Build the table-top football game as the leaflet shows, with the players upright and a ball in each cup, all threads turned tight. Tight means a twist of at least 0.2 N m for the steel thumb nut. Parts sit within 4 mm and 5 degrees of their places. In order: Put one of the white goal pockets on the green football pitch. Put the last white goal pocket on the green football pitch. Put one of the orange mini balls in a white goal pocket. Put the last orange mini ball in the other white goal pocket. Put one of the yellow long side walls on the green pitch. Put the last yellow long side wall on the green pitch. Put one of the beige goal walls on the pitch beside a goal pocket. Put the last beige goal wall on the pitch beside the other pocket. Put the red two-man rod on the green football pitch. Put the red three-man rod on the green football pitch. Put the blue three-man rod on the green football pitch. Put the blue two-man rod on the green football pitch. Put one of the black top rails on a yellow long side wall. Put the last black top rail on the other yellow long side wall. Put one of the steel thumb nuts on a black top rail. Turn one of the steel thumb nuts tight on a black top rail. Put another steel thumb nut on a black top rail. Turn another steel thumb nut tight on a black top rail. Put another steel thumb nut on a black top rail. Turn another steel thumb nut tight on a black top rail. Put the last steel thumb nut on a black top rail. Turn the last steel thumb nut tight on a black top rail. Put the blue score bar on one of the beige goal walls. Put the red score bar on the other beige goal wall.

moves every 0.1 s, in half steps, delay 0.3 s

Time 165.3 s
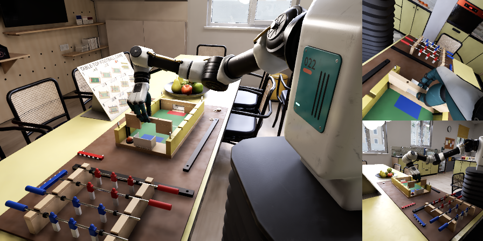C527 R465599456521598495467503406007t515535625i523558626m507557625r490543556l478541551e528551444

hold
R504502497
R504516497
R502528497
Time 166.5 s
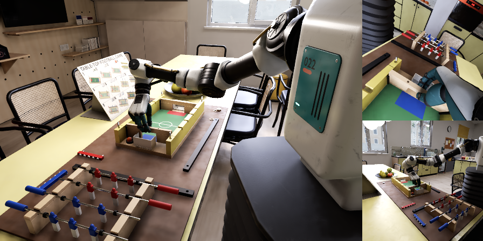C527 R465611457521598495467502406007t515536625i524559625m507558625r490543556l478541551e525556440

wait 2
Rt500506499i500498500m499496499
Rt499500500i500499500m500499500
Rt500498500i500502500m500502500
R501498498t500496500i500504500m500504500
Rt500489499i500511500m500511500r500499502l500499501
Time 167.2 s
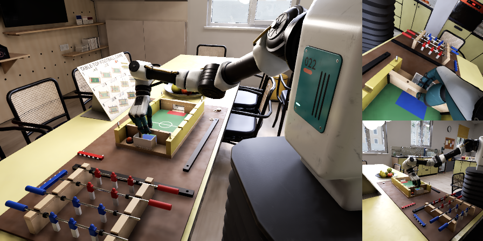C527 R465612456521598495467503406008t515535625i524559625m506558625r490543556l478541551e525556439

Rt500490499i500509500m500509500r501496504l501498505
Rt500494499i500504500r500499505l500499504
Rt500499499m500501500r500499503l500499503
R504486497t500501500r500501504l501499504
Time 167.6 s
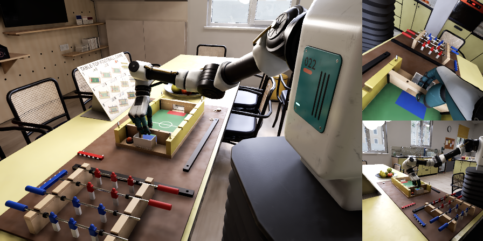C527 R465612457521598495467503406018t515530625i524564625m506563625r490543556l478541551e525556439

R504472497l501499504
R504462497r500501503
R504460497r500500502
R504468497l500500501
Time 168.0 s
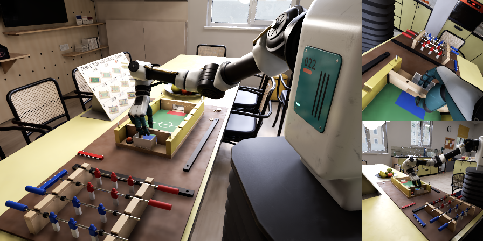C527 R465612456521598495467502406028t515525624i524568625m506568625r490541561l478539556e525556439

R502482497r500499501
Rr500499501
hold
hold
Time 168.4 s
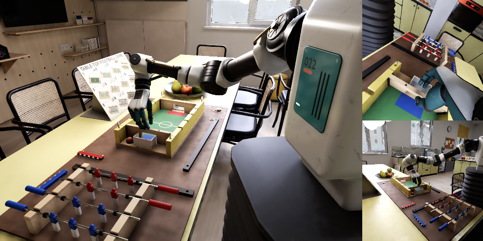C527 R465605456521598495467503406028t515525624i524568625m506568625r490541565l479539559e527554442

R498496474501500503500r500500501
R493496446500500504500t500502500
R490498415502500505500t500501500
R486498396501500507500t500501500
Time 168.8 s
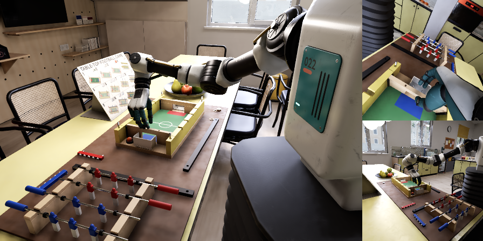C527 R465605456521598495467503406028t515525624i524568625m506568625r490540565l479539560e527554442

R484500381501500510500i500499500m500499500
R484498381501500510500t500501500i500501500m499500500
R482500380501500510500t500505499i499499500m500498500r500500499l500500499
R481500382500498509500t500501500i500501500m500501500r499500500l501500500
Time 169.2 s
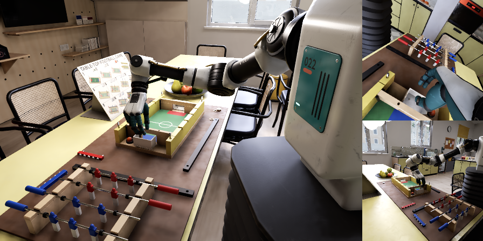C527 R462605442518598496467502406026t515526624i524568625m506568625r490540566l479539560e534557443

R482500385501498507500t500504499i500498500m500498500r500500499
R481498382502500508500t500499500m500499500r500500501
R483500383501500510500t500503500i500499500r500500499
R483500383501500510500t500498500i500501500r500500501
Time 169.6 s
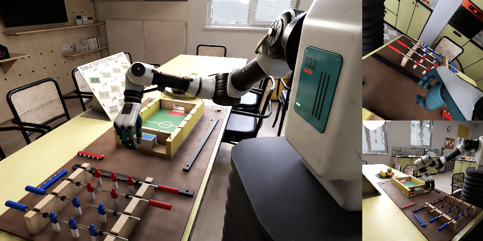C527 R459605421512599498467502405023t515529624i524568625m506567625r490540566l478539559e536565437

R483500386502498508500t500503500i500499500m500498500r500500499
R482498387502498508500t500498500m500499500r500500501
R486498405501498507500
R491498433500500504500
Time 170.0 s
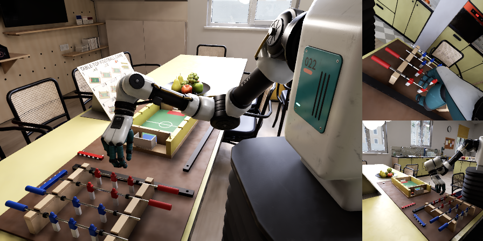C527 R454606394505600499468500405021t515530624i524567625m506566625r490540566l479539559e533579420

R496498466501500503500
R501498487
Rr500500499
hold
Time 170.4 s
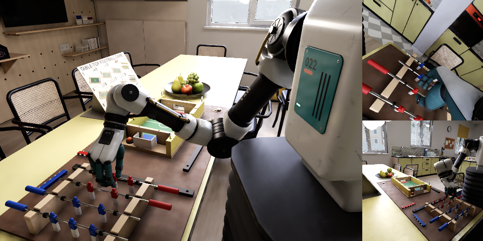C527 R451606375501600500469500405021t515528624i524565625m506565625r490540567l479539560e528588398

hold
hold
hold
R500498500
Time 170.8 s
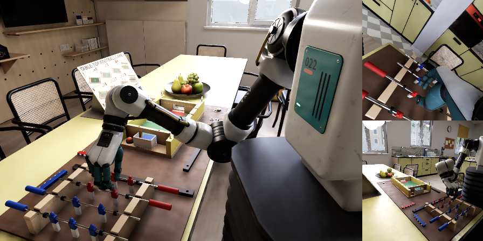C527 R450606374500600500469500405022t515528624i524565625m506565625r490540566l479539560e528589396

hold
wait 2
R501518498
R501538498
R501548498
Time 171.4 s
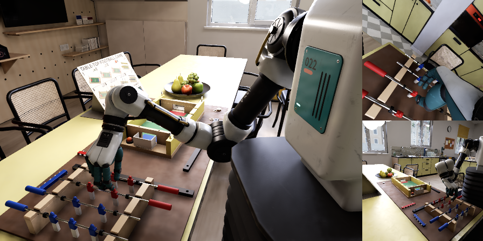C527 R450607374500600500469500405022t515528624i524565625m506565625r490540566l479539560e527589396

R501542498
R501524498
R502508497
hold
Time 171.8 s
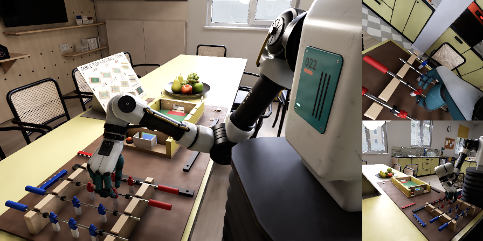C527 R450614374500600500469500405022t515528624i524565625m506565625r490540566l479539560e529590395

Rt500504500i500496500m500496500
hold
Ri500496500m500496500
Rt500503500i500496500m500495500
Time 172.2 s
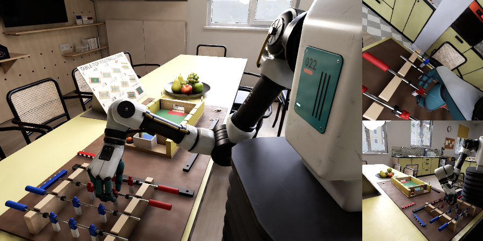C527 R450617374500600500469500405022t515528624i524565625m506565625r490540566l479539560e530590394

Rt500503500i500496500
Rt500503500i500496500m500495500
Rt500503500i500496500m500495500
Rt500499500i500495500m500501500
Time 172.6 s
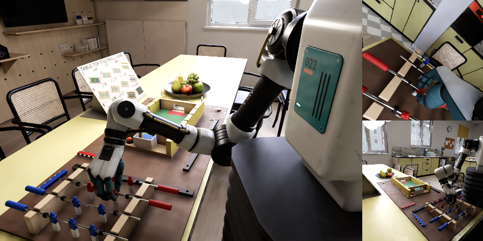C527 R450617374500600500469500405011t515533624i524560625m506559625r490540566l479539560e530590394

Rt500502500i499499500m500498499
Rt501509497i499497498m500495497r500500498l500501499
Rt501516495i498494497m499492497r500500497l500500497
Rt502517494i499492497m499492496r500500497
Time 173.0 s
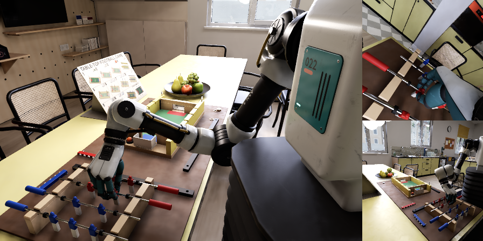C527 R450617374500600500469500405008t515533625i524557626m506557626r490540566l479539560e530590394

R503494499m499492496r500500497l501500497
R501482498r500500497
R501468498i498492497r500500497l501501498
R501458498r500500497l500500498
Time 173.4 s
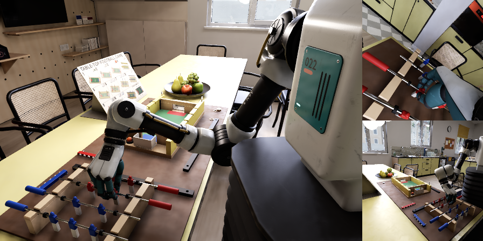C527 R450617374500600500469500405006t515535624i524556625m506556625r490540563l479539557e530590394

R503462499
R501474498t501516495r500501497l500500498
hold
hold
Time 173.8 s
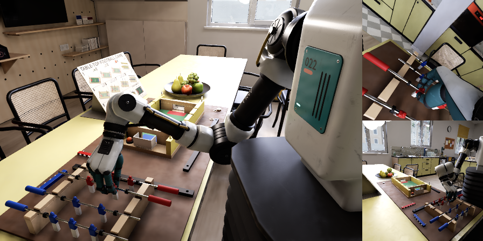C527 R450611374500600500469500405006t516535624i524556625m506556625r490540559l479539554e529589395

Rt501516494m500492497r499501499l500501499
hold
R501482498
R501458498r500501499l500501499
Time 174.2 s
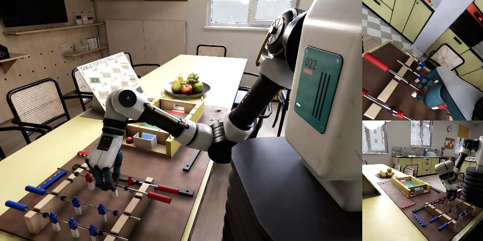C527 R450609374500600500469500405006t516535624i524556625m506556625r490541557l479540552e528589395

R501428498
R503402499
R502390505500508500500
R500394521500520500500
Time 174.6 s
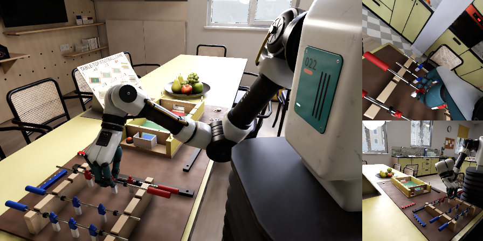C527 R450604374500600500469500405006t516535624i524556625m506556625r490542556l478541551e527588396

R496426541500536500500
R493468562500554500500
R492498576502566501500
R495510579502570501500
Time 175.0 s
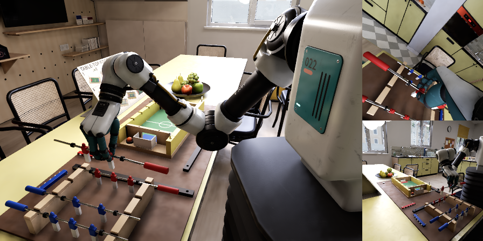C527 R450584377500600500460500408006t516535624i524556625m506556625r490542556l478541551e521583403

R495510579502568501500
R497512580502568501500
R497512583502568501500
R501512585502568501500
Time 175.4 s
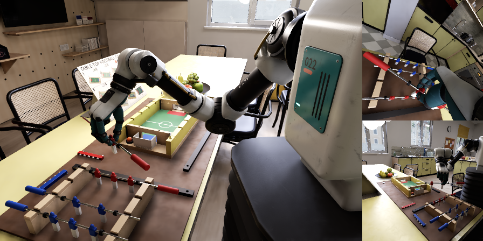C527 R448583391500600501428500431006t516535624i524556625m506556625r490542556l478541551e529579419

R503510589503568502500
R505510590503568502500
R508510593503570502500
R509510594502570501500
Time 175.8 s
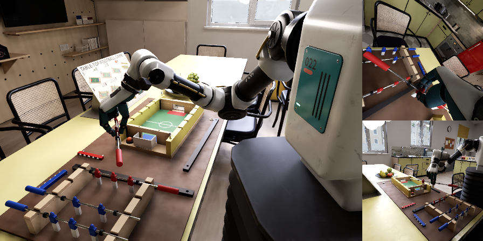C527 R447587410500600502403500477006t516535624i524556625m506556625r490542556l478541551e540573431

R513510596501568503500
R516510603503570504500
R520510605503568502500t500516494r500501500
R522510608503568502500
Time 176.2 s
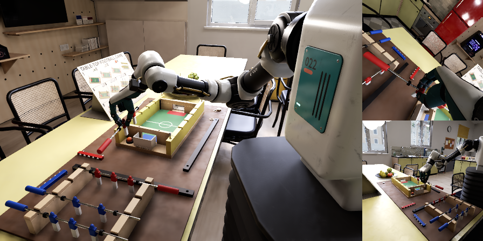C527 R449589430500600503403499526006t516535624i524556625m506556625r490542556l478541551e547566439

R526510610501568503500
R529510612503566504500
R534510612503564504500
R535510611503562504500
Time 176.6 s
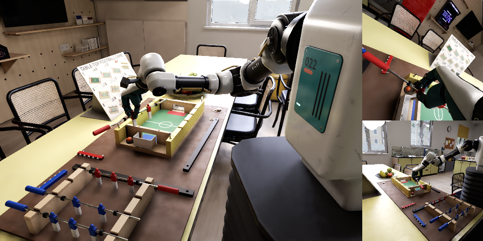C527 R453592452500600504426497567006t515535624i524556625m506556626r490543556l478541551e551558445

R538508608501558503500
R541508607502556501500
R545508609503554502500
R547510606503552504500
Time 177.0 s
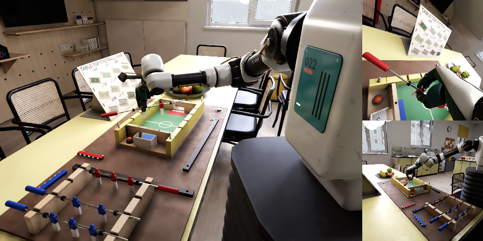C527 R458595473500600505458495591006t515535624i524556625m506556626r490543556l478541551e551551449

R552508604503550504500
R555508603503550504500
R556512602503546502500
R553516598502544501500
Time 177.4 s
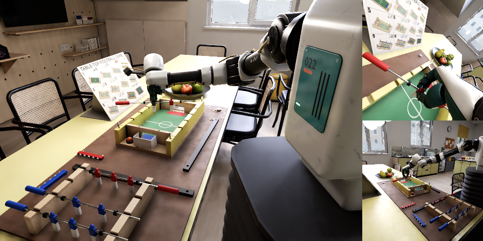C527 R468597498500600506499494600006t515535624i524556625m506556626r490543556l478541551e549550450

R543528572502532501500
R523542533502518501500
R506540506
R500520496
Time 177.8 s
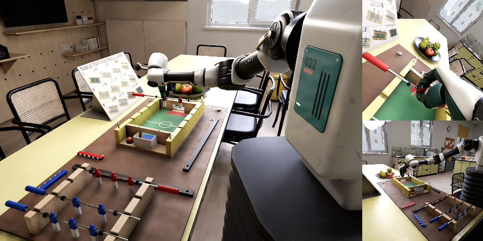C527 R478600517500600507528493596006t515535624i524556625m506556626r490543556l478541551e541553447

hold
hold
R502496497
hold
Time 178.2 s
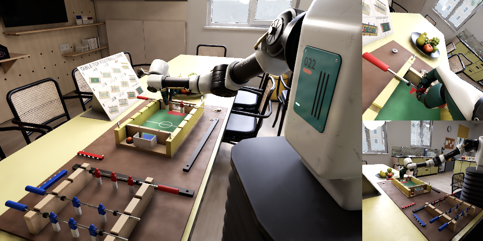C527 R480607522500600507536493593006t515535624i524556625m506556626r490543556l478541551e535557443

R502498497501502498500
R500500496502504497500
hold
hold
hold
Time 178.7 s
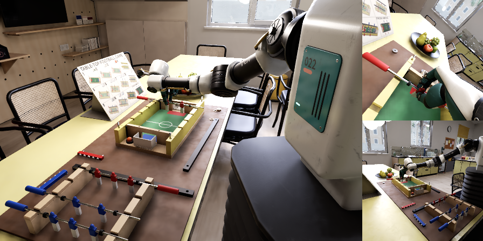C527 R480608522501600508536493593006t515535624i524556625m506556626r490543556l478541551e535557443

hold
hold
hold
R502494497
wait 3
R503502495
R503510495
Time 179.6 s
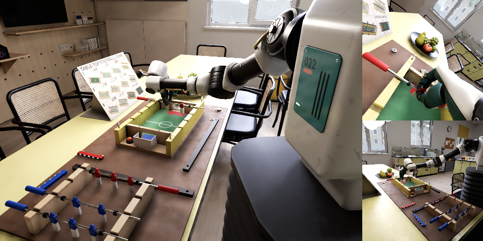C527 R480608522502600508537492593006t515535624i524556625m506556626r490543556l478541551e533558441

R503516495
R504512497
R504506497503500499500
hold
hold
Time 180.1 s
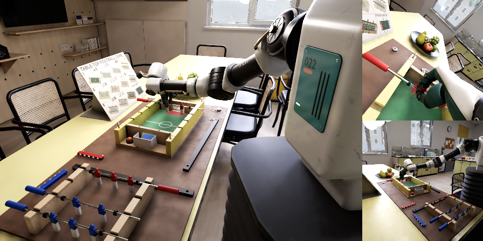C527 R480610522502600508537492593006t515535624i524556625m506556626r490543556l478541551e532559441

Rt501511497i499494498m499493497
Rt500504499i500498499m500498499
Rt500499500i500501500m500501500
Rt500497500i500503500m500503500
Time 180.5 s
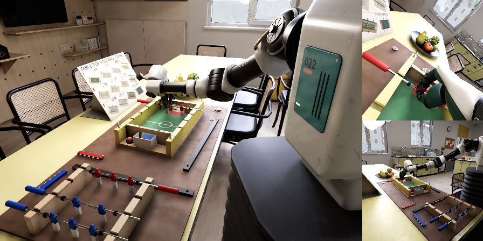C527 R480612522502600509537491592006t515535624i524556625m506556626r490543556l478541551e532560440

Rt500496500i500505500m500505500
Rt500493500i500508500m500509500r500498503l500500503
Rt500496500i500506500m500506500r500497504l500499503
Rr500498506l501498506
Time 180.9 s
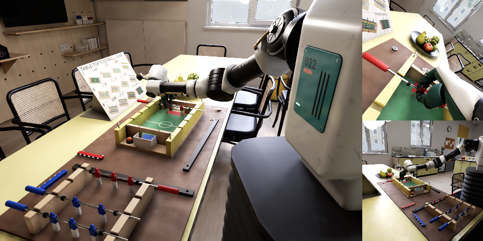C527 R480612522502600509537491592010t515533624i524558625m506558626r490543556l478541551e532560440

R502492497l500499504
R502476497l500500503
R502458497r500500502l500500502
R503448499r500500502
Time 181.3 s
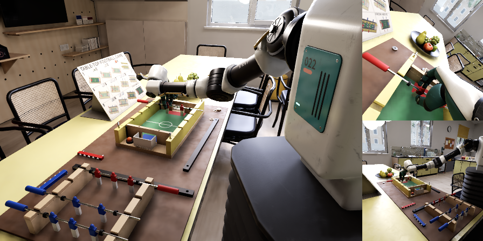C527 R480612522502600509537491592022t515528624i524565625m506565626r490541559l478541554e532560440

R504450497r500500502
R502466497r500500502l501500501
hold
hold
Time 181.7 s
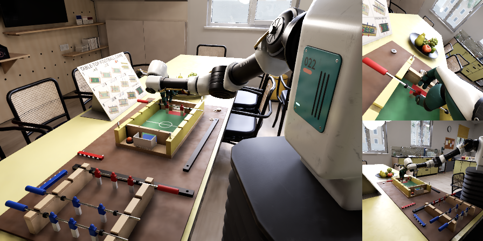C527 R480606522502600509537490592022t515528624i524565625m506565626r490540564l478540558e534557442

hold
R492494477498490499500
R480494450497476496500
R466494422497462494500
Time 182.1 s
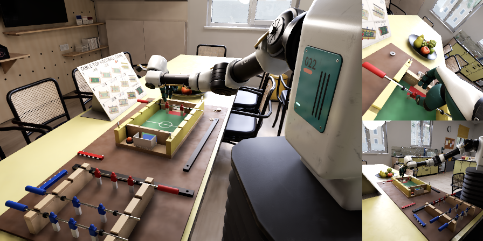C527 R480602522502600509537491592022t515528624i524565625m506565626r490540566l479540559e535556444

R457496401495452493500
R454494390493446492500
R456494386491442491500
R460496386490440492500
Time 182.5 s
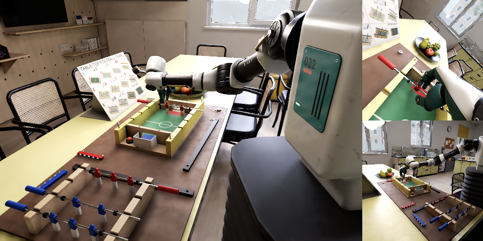C527 R476602513504600508523491597022t515528624i524565625m506565626r490540566l479540559e541556445

R461496385490438492500
R465494385490434492500
R468494384488432493500
R471496388488432493500
